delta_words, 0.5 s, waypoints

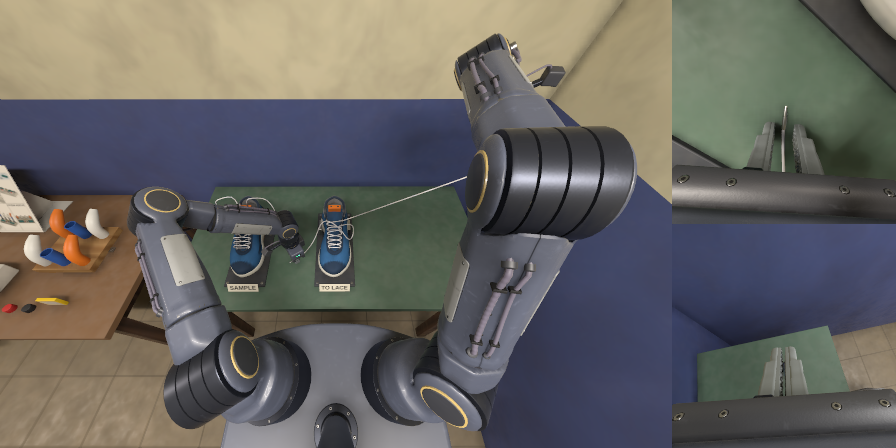R 396 326 432, 64 77 -9, -14 0 -99, 3. L -159 789 408, 0 100 0, -54 0 84, 20. Base. Head 0 54. Camera 802, 0 81 59, 100 0 0

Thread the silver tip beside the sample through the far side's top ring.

R right 0 close 3 L down 1 tipaway 0 close 20
